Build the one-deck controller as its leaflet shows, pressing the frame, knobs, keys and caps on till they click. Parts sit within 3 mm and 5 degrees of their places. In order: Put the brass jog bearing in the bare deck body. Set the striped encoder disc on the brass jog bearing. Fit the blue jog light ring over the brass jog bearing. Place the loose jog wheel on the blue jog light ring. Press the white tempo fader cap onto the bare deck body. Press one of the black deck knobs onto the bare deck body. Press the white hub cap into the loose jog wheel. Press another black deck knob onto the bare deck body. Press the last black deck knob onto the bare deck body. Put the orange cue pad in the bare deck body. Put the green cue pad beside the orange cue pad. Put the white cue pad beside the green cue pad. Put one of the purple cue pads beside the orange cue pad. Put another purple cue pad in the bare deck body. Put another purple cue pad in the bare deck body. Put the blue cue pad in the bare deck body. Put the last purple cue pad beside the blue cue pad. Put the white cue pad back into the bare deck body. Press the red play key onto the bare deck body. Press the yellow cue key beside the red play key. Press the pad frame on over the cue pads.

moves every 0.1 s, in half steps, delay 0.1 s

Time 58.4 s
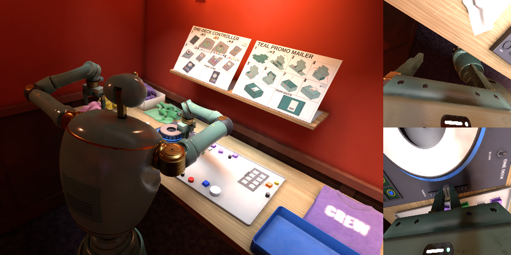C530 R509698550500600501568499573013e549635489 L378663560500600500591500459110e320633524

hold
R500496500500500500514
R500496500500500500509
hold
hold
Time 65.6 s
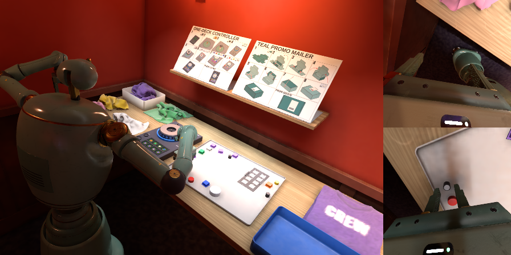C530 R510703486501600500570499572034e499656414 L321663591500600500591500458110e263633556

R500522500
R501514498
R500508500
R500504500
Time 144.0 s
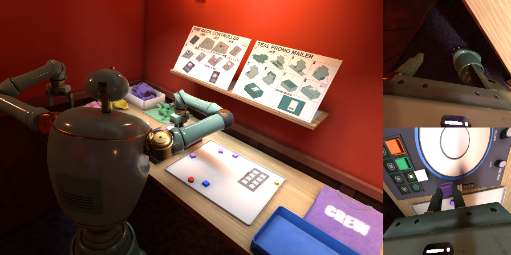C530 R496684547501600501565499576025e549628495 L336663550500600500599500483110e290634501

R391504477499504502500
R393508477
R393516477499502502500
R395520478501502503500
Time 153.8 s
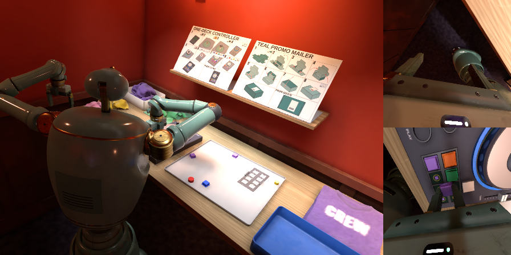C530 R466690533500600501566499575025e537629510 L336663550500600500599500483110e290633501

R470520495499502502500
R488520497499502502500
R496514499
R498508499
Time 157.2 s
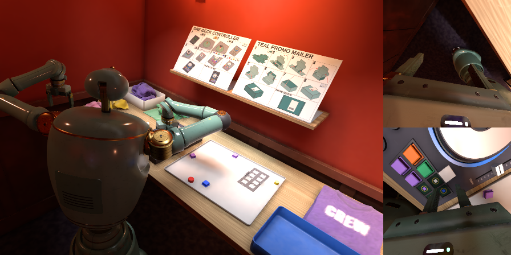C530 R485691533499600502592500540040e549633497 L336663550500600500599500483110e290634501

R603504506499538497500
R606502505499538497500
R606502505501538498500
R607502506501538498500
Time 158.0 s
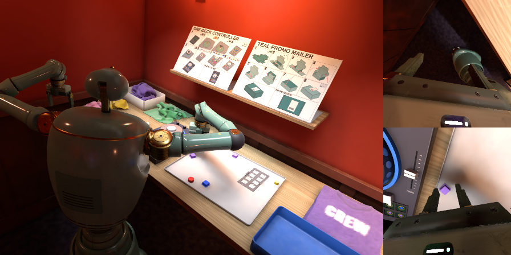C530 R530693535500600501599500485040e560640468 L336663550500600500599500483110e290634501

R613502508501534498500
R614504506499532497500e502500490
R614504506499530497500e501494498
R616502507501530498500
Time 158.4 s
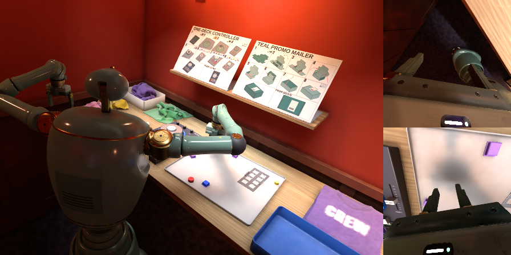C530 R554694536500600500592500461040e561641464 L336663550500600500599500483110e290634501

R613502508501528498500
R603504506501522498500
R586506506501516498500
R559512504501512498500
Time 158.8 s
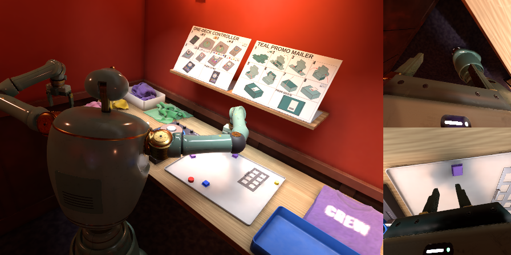C530 R577694537500600500583501444040e560640466 L336663550500600500599500483110e290634501

R533518504
R514520503499502497500
R504516501
R500510500501500498500
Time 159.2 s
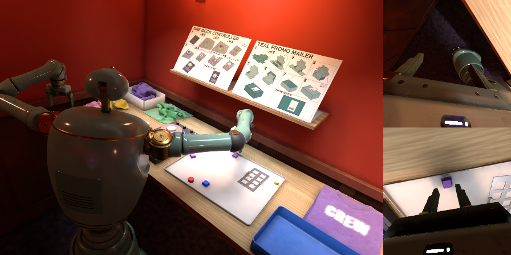C530 R585698538500600500579500439040e560641470 L336663550500600500599500483110e290634501

hold
hold
hold
R500504500
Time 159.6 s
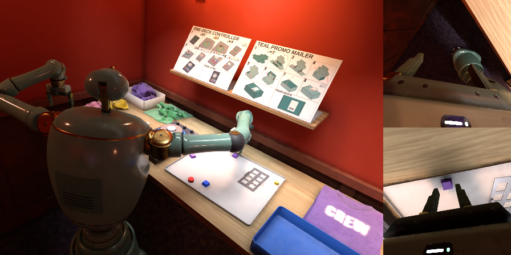C530 R585699538501600500579500439040e560641470 L336663550500600500599500483110e290633501

R498512499
R498522499500502500500
R501528498
R501524498
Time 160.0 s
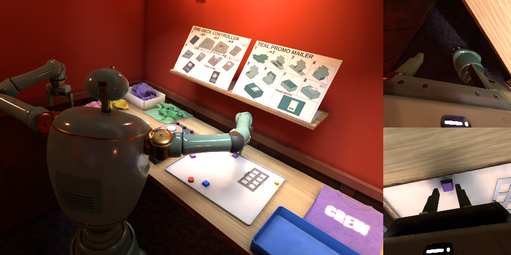C530 R585703538501600500579500439040e560642470 L336663550500600500599500483110e290633501

R500518500
R500512500
R498508499
hold
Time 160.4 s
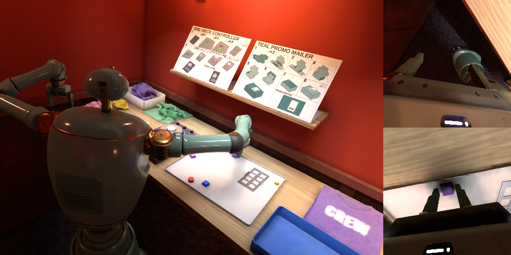C530 R585707538501600500579500439040e560643470 L336663550500600500599500483110e290633501

R501500498
hold
R501500498500500500460
hold
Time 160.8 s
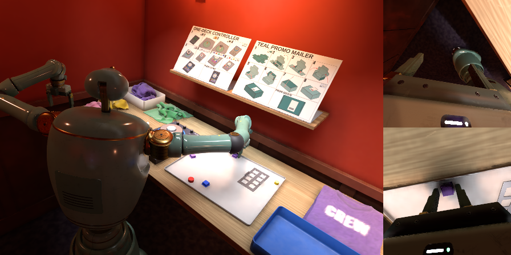C530 R585707538501600500579500439040e560644470 L336663550500600500599500483110e290633501

hold
R500498500
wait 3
R500492500
R498486499
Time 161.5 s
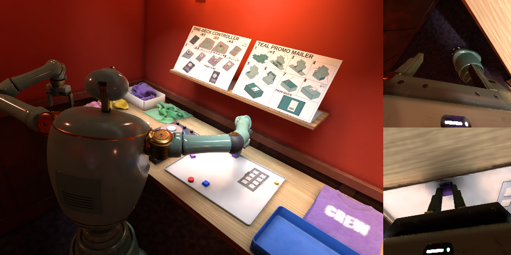C530 R585707538501600500579500439025e560644470 L336663550500600500599500483110e290633501

R498480499
R499474497500498500500
R488466497500488500500
R474464496500476500500
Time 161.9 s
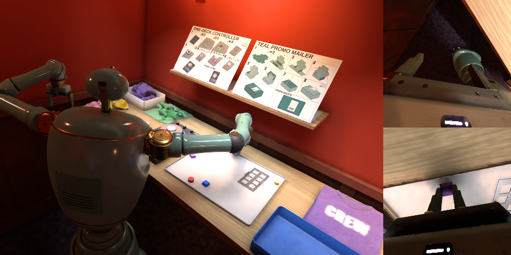C530 R585702538501600500580500440025e560643469 L336663550500600500599500483110e290633501

R446472494500468500500
R426484490500464500500
R414490490499464502500
R410492488499464502500
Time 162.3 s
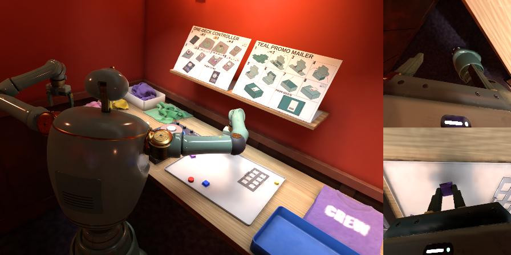C530 R573697536502600501592499460025e560642465 L336663550500600500599500483110e290633501

R407492490499462502500
R407492490499462502500
R407492490499464502500
R406492489499464502500e500492504
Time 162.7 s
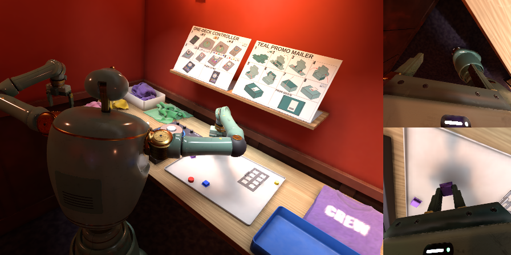C530 R554696535501600501599499486025e561642462 L336663550500600500599500483110e290633501

R402492487499462502500e500486511
R399490488499462502500
R399490488499462502500
R397490488499462502500
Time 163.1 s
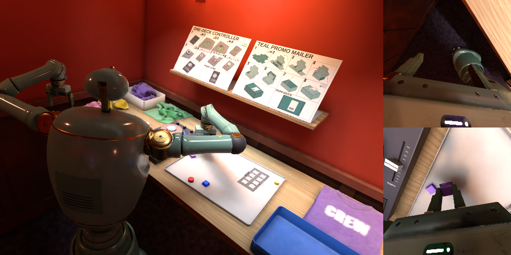C530 R533694532501600501599499513025e560640464 L336663550500600500599500483110e290633501

R394492486499464502500
R391492487499464502500
R391490487499464502500
R391490487499466502500
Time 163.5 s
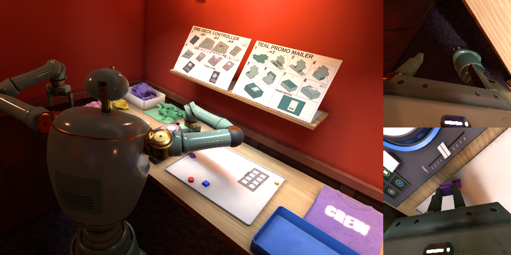C530 R511692530501600501592499539025e559637473 L336663550500600500599500483110e290633501

R391490487501466503500e470476576
R391492487501468503500
R391492487499470502500
R391496487499474502500
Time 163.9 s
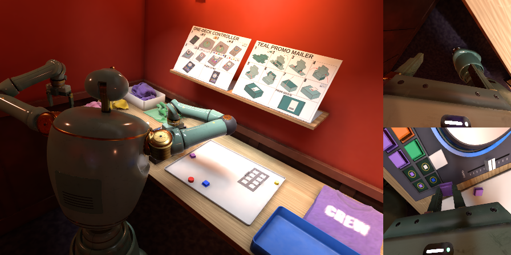C530 R488690528501600502580498560025e553633489 L336663550500600500599500483110e290634501

R401500489499478502500
R417504491499482502500
R445512493499488502500
R469518497499492502500
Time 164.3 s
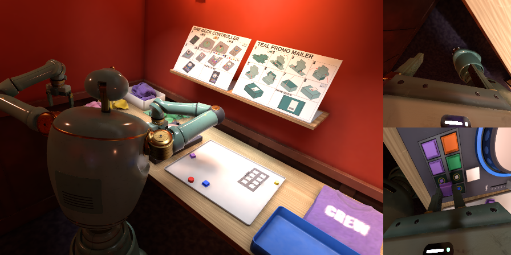C530 R469691526501600501570499572025e541630507 L336663550500600500599500483110e290634501

R488518497
R496514499
R498510499
hold
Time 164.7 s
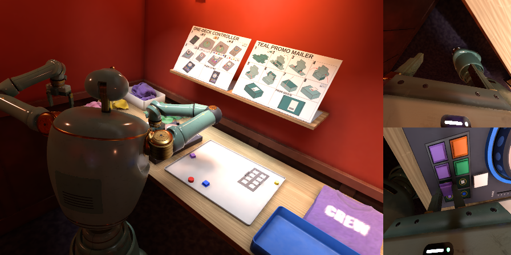C530 R467694525500600501568499573025e538632511 L336663550500600500599500483110e290634501

R500502500
hold
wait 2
R501506498
R501512498
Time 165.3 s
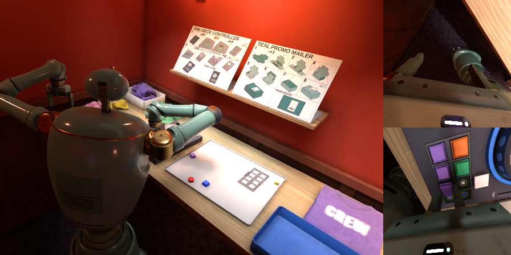C530 R467695526500600501568499573025e538633511 L336663550500600500599500483110e290634501

R501512498
R500510500
R500508500
R500506500
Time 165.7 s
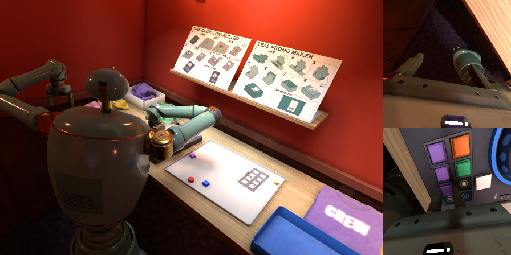C530 R467697525500600501568499573025e538634511 L336663550500600500599500483110e290634501

hold
hold
R498500499
R498498499
hold
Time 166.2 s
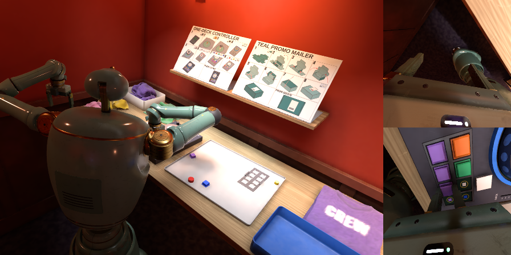C530 R467698525500600501568499573025e538635511 L336663550500600500599500483110e290634501

R500500500
R500502500
R500504500
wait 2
R500504500500500500515
R500504500500500500508
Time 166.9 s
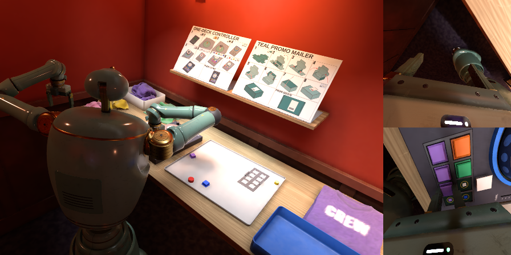C530 R467698525500600501568499573025e538635511 L336663550500600500599500483110e290634501

hold
hold
hold
hold
R501486498
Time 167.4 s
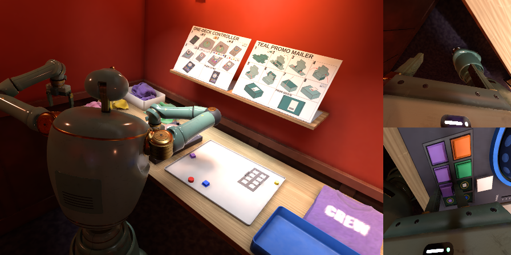C530 R467698526500600501568499573033e538635511 L336663550500600500599500483110e290634501

R502470501
R508460507500504500500
R516460515500506500507
R515470517500504500500
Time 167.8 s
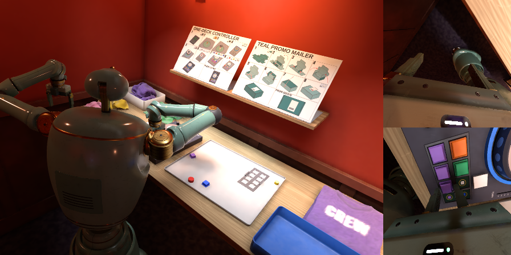C530 R467693526500600501569499572033e538632510 L336663550500600500599500483110e290634501

R512480513
R506490507500502500500
hold
hold
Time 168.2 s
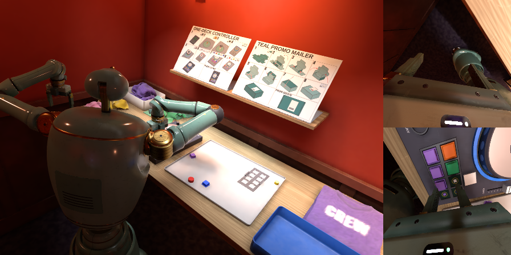C530 R470689529500600501571499571040e540630508 L336663550500600500599500483110e290634501

B499500499
B495502490
B487505473
R501498498 B478509455
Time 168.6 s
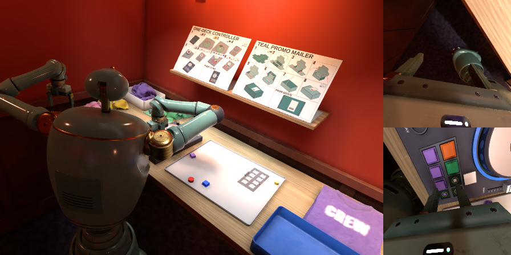C530 R470689528500600501572500570040e540630506 L337663550500600500598500482110e290634501

B473512443
B471513439
B472512443
B477510454
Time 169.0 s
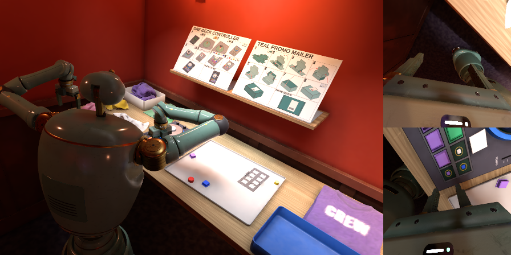C530 R477689510500600501581499558040e542630477 L348663552500600500595500468110e294634511

B486506470
hold
hold
hold
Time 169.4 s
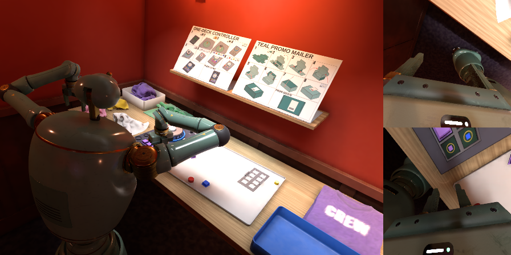C530 R479688498500600501586499550040e541630460 L354663552500600500591500459110e297634516

hold
hold
hold
R512500496500498500500
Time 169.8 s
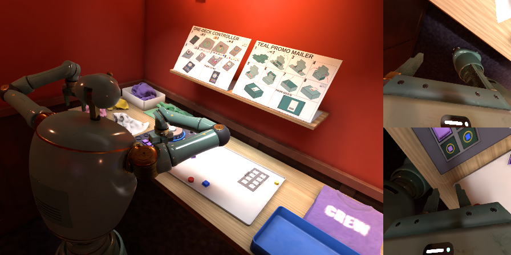C530 R479689498500600501586499550040e541630460 L354663552500600500591500459110e297634516

R525502491500496500500
R547504484500494500500
R569506478500492500500
R586508472500488500500
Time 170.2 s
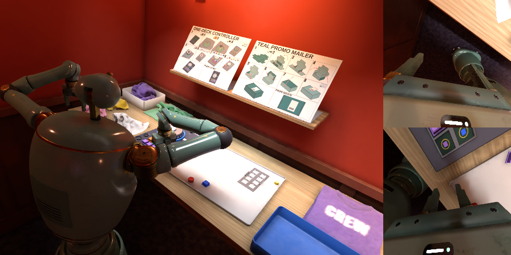C530 R484689497500600501585499553040e543630454 L354663552500600500591500459110e297634516

R594508468500486500500
R597508465498488499500
R599508461499488497500
R598510459499488497500
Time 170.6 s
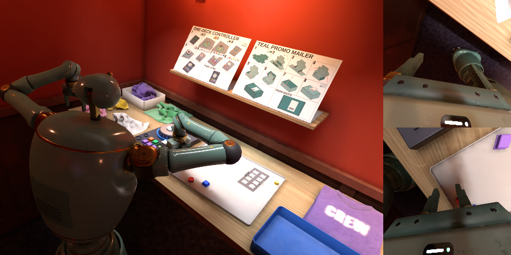C530 R503691490499600501580500560040e549634434 L355663552500600500591500459110e297634516

R596510458499490497500
R594508457499490497500
R592508457498490499500
R581510459500492500500
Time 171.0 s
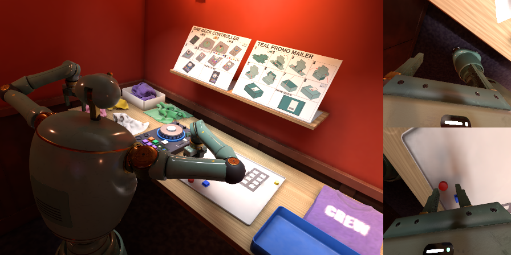C530 R524693482500600501575499566040e550639413 L355663552500600500591500459110e297634516

R568512464501494498500
R544516476
R522520487499498497500
R509520495
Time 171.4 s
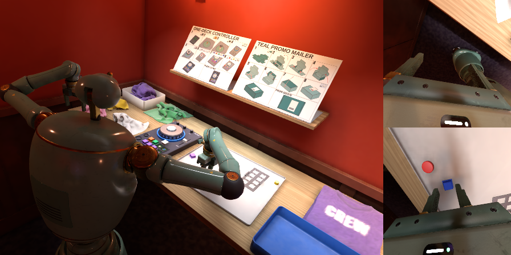C530 R538696474500600501572499570040e547644402 L355663552500600500591500459110e297634516

R503516499
R500508500
hold
hold
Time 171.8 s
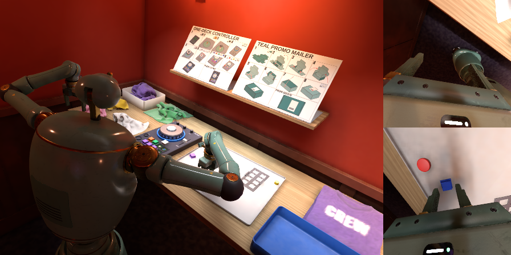C530 R539699474501600500571499570040e547645401 L355663552500600500591500459110e297634516

R500506496
R500514496499502502500
R500524496
R499528497
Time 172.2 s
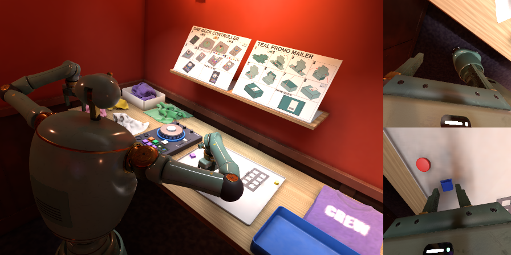C530 R539702473500600500572500570040e547645401 L355663552500600500591500459110e297634516

R499524497
R500518500
R500512500
R500508500
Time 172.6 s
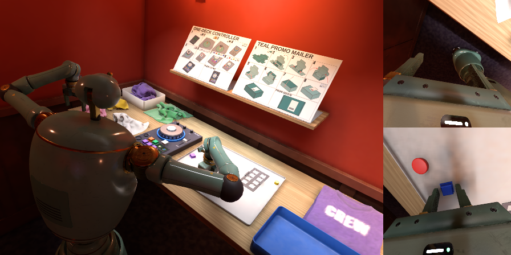C530 R539707473500600500572500570040e547646401 L355663552500600500591500459110e297634516

hold
hold
R498500499500500500460
hold
